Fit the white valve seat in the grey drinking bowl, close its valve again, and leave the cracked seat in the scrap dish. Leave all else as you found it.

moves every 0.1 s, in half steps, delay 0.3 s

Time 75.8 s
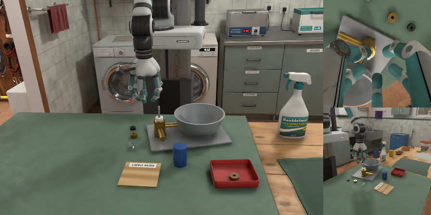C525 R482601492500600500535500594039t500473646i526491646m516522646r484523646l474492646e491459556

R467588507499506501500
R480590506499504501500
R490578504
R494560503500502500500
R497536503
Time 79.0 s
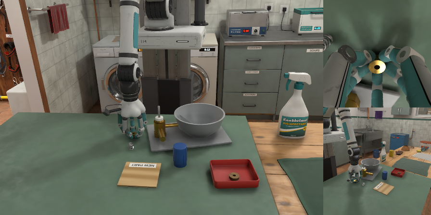C525 R469640494500600500545500589021t500482646i517494646m511515646r489515646l483494646e479484534

R507410501500498500500
R514400500500496500500
R524400499501494499500
R534410497501492499500
R541424496500488500500
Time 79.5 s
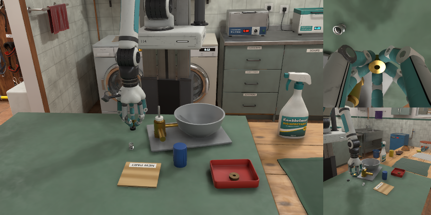C525 R470623494499600499545501590021t500482646i517494646m511515646r489515646l483494646e481474541

R552436493500486500500
R564448493501484499500
R565464495501484499500
R561482496500484500500
R547502496500488500500r506490494l510505494
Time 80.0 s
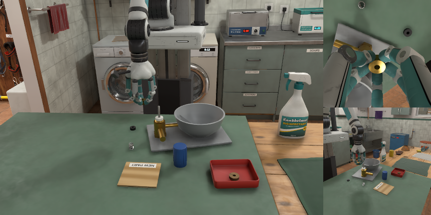C525 R482602492500600500535501594021t500482646i517494646m511515646r489515646l483494646e489460554

R525520497500494500500
R508524500499496499500
R501512501i488503493
hold
hold
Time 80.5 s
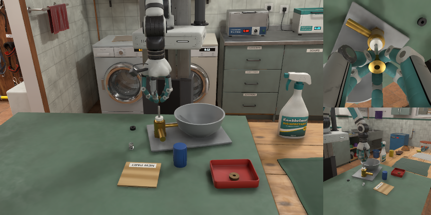C525 R494602490499600500525500597021t500482646i517494646m511515646r489515646l482494646e496459555

R499502504
R497508503
R499512501
R499514501
R499518504
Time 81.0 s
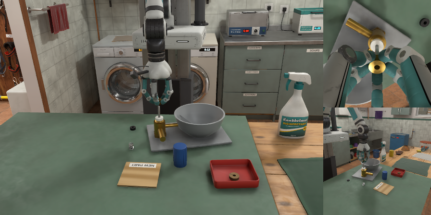C525 R495604490500600500524501597021t500482646i517494646m511515646r489515646l482494646e496460554

R497520503
R499526501
R499530501
R500532503
R499530504
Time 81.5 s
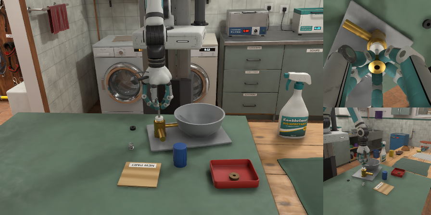C525 R494609490500600500524501597021t500482646i517494646m511515646r489515646l482494646e496463550

R497522503
R497512503
R500504503
R500500503
Ri489503494r505489494
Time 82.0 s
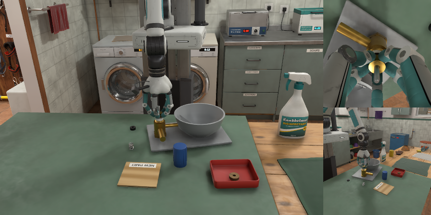C525 R495617490500600500524500597021t500482646i517494646m511515646r489515646l482494646e495468545

hold
Rt500506497i492503496m496493496r504492496l508503496
Rt500502499i497501499m499498499r502497499l503501499
Rt500499500i501500500m500501500r500501500l499500500
hold
Rt500499500m500501500r500501500
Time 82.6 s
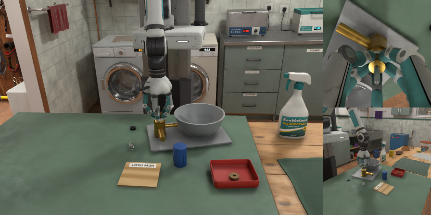C525 R495617490500600500524501597022t500481646i518494646m511515646r489516647l482494646e495468545

Ri501500500m501501500r499501500l499500500
Rt500497500i503499500m502502500r498502500l497499500
Rt500495500i506498500m503504500r497504500l494498500
Rm503504500l495499500
Rt500497500l497499500
R497494503r499501500
R497474503
R499450501
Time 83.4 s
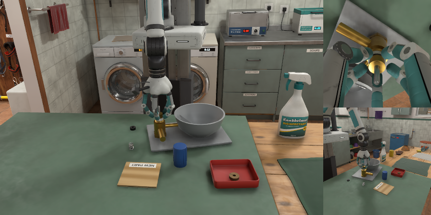C525 R495617490500600500524501597033t500475646i524492646m514520646r486520647l476492646e495468545

R499434501
R494432500501502499500
R480448491501504499500
R466470480500508500500
R446496466500512500500
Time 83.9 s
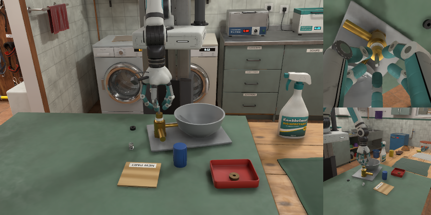C525 R495608490500600499524501597035t500475646i525492646m515521646r485521647l475492646e496463550

R430518457500516500500
R427538454500516500500
R432548460500514500500
R445560467500510500500
R455570474499508501500
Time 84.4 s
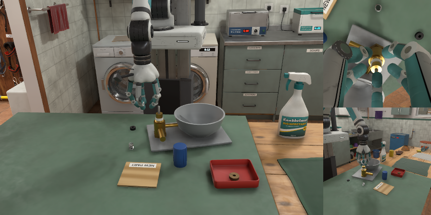C525 R481604482500600500535500594035t500475646i525492646m515521646r485521647l475492646e490464550

R469576483499506501500
R480574491
R489560497
R494544500
R499522501
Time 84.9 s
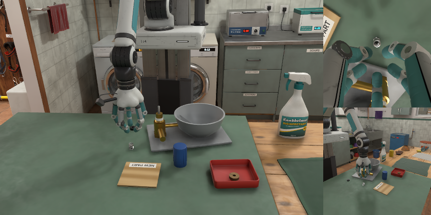C525 R469623474500600501542499591035t500475646i525492646m515521646r485521647l475492646e482479537

R499506501
hold
R500498503500502500500
hold
hold
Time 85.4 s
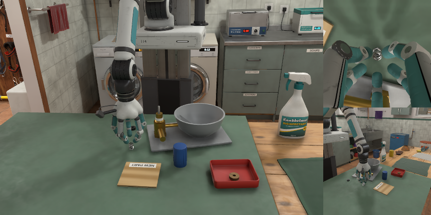C525 R468631473500600500542500591035t500475646i525492646m515521646r485521647l475492646e480486532

R497516503t500501500i499501500m499499500r501499500l501500500
R497534503t500500501
R500536503t500503499i495502498m497495498r504495498l505502498
R500528500t500501500i499500500m500499500r501499500l501500500
R499514501i499500500m500499500r500499500
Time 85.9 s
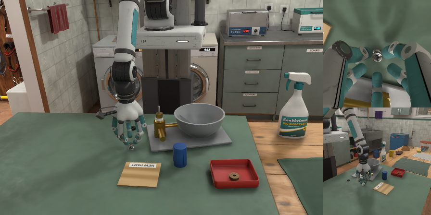C525 R468634473500600500543500590034t500475646i525492646m515521646r485520647l476492646e480487532

R499504504t500503498i496501498m498497498r502496498l504501498
Rt500499500i501500500m500501500r499500500l499500500
Rt500502499i497501499m498498499r502497499l503501499
Rt500498502i502499502m501502502r499502502l498499502
Rt500502501i498500501m499499501r502499501l502501501
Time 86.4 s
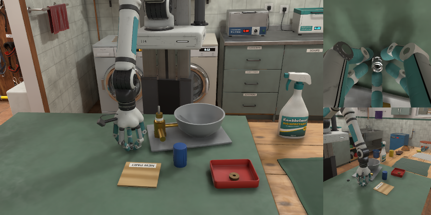C525 R468639473500600500543500590027t500478645i521493645m513517645r488517645l479493645e480492529

Rt500506501i495501501m497496501r503496501l505502501
Rt500509500i492503500m495492500r503496500l508503500
Rt500505500i496502500m497496500r503496500l504501500
Rt500505500i495502500m497496500r503496500l505502500
Rt500502499i498501499m498498499r502498499l502501499
Rt500505497i493502496m496494496r504494496l507502496
Rt500507495i490503493m493490493r507491493l511503493
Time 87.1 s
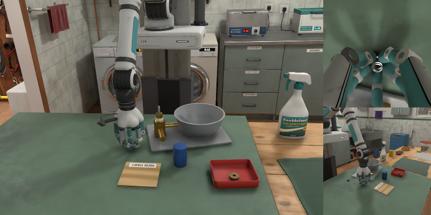C525 R468639473500600500543500590016t500484647i515495646m509513647r491513647l484495647e480492529

Rt500508496i490503494r507490493
Rt500507496r506491494l510504494
R499496501
R499488501
R500470503
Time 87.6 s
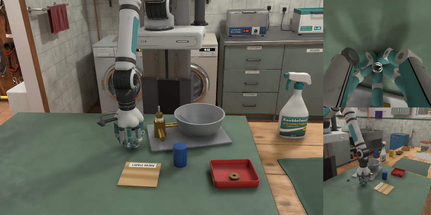C525 R468639473500600500543500590012t500486646i514496645m508511646r492512646l487495646e480492529

R501448504
R507426507500498500500
R515412513500496500500
R525410520500494500500
R535414527500494500500
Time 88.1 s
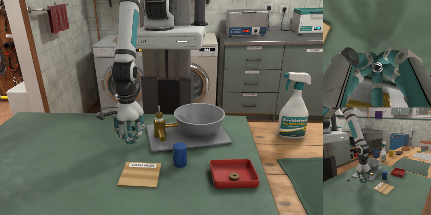C525 R468631473500600500543500590012t500486646i514496645m508511646r492512646l487495646e480487531

R546420533500492500500
R555428538501488499500
R561438541501486499500
R562448543500486500500
R554466540500488500500
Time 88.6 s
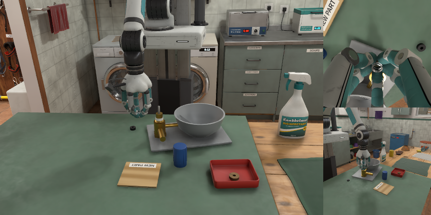C525 R478608480500600499537501593012t500486646i514496645m508511646r492512646l487495646e487469544

R544484533501490499500
R530506521501492499500
R515522513
R504516507
R499504504
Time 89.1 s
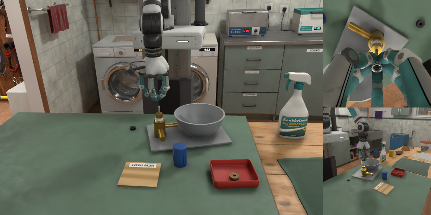C525 R493599489500600500526500597012t500486646i514496645m508511646r492512646l487495646e495459556

hold
Rm494491493r505491494l509505494
hold
R499504501
R499508501
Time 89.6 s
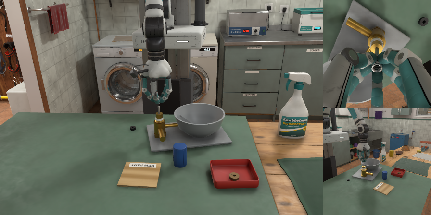C525 R495602490500600500525500597012t500486646i514496645m508511646r492512646l487495646e496460554

R499512501
R499514501
R499518501
R500522503
R500526503
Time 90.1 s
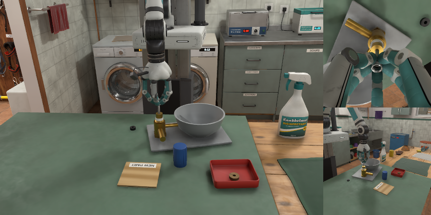C525 R495604490500600500525500597012t500486646i514496645m508511645r492512646l486496645e496461553

R497526503
R497520503
R497512503
R499506504
hold
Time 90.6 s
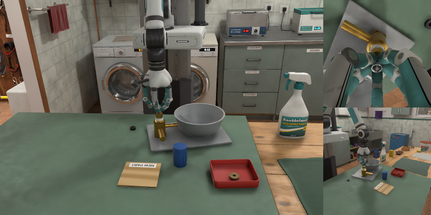C525 R495611490500600500525500597012t500486646i514496645m508511645r492512646l486496645e495464549

hold
Ri491502495m494492495l509504495
Rt500506497i493502496m495494496r503493496l507503496
Rt500502499i498501499m498498499r501498499l502501499
Rt500499500i501500500m500500499r500501500l499500500
R499498501m501500500
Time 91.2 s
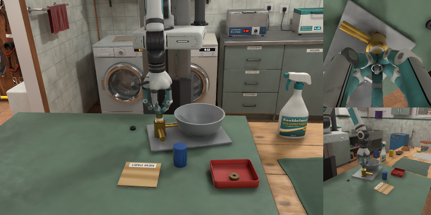C525 R495613490500600500525500597012t500486646i514496645m508511645r492512646l486496645e495465547

Rt500499500i501500500m501500500r500500499
Rt500499500i501500500m501501500r499500500l499500500
Rt500497500i503499500m502502500r498502500l497499500
Rt500493500i507498500m504506500r495506500l493498500
Rt500491500i508497500m505508500r494508500l491497500
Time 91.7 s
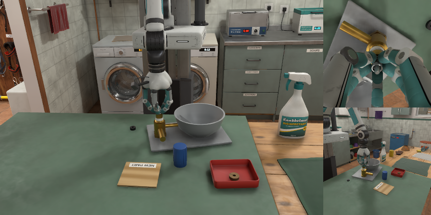C525 R495613490500600500525500597016t500484646i515495646m509512646r491513646l485495646e495465547

Ri507497501m504506501l493498501
Rm503504501r497504501
Rl498499501
R499494501
R500474503
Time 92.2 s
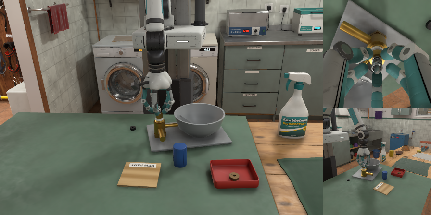C525 R495613490500600500525500597033t500475646i523493646m514519646r486520646l477493646e495465547

R499450504
R493438507
R483438511500502500500
R469458522500508500500
R455484534500512500500
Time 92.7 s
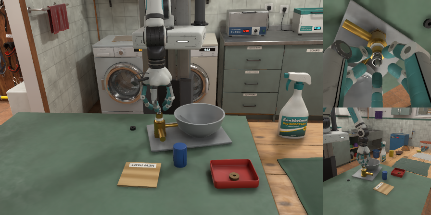C525 R495607490500600500525500597036t500474646i525492646m515521646r484521647l475492647e496462551

R440514542500516500500
R430538549500518500500
R430556552501520499500
R435564548500520500500
R443574542499516501500
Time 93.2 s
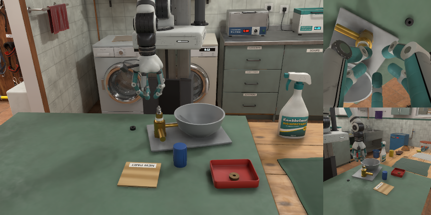C525 R487599496500600500531500595036t500474646i525492647m515521646r484521647l475492647e491457559

R453582535500514500500
R467582524501510501500
R479578515500506503500
R490562510
R497544506
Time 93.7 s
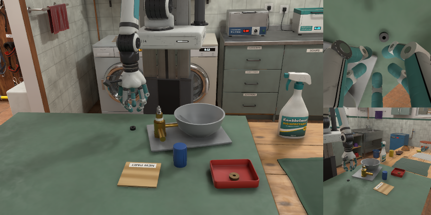C525 R469619509501600500548500588036t500474646i525492647m516521646r484521647l475492647e480464551

R497522503
R499506501
hold
R500498503
hold
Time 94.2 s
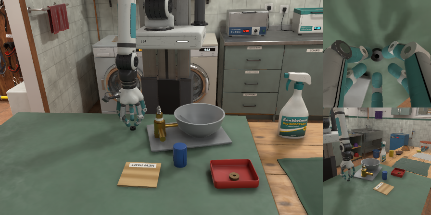C525 R466634511500600500551500586036t500474646i525492647m516521646r484521647l475492647e476475542

hold
R500512503
R500526503
R499530501
R499524501499502499500
R499512501
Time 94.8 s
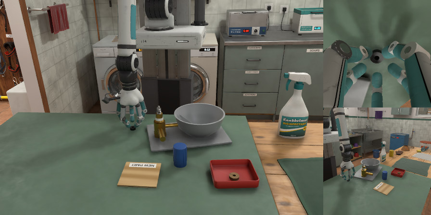C525 R466636511500600500550500586036t500474646i525492647m516521646r484521647l475492647e476476541

R499502504500500500500
hold
R500502503i501500500m500501500
Rt500501500i499501500m499499500r501499500l501501500
Rt500504500i495502500m497496500r503496500l505502500
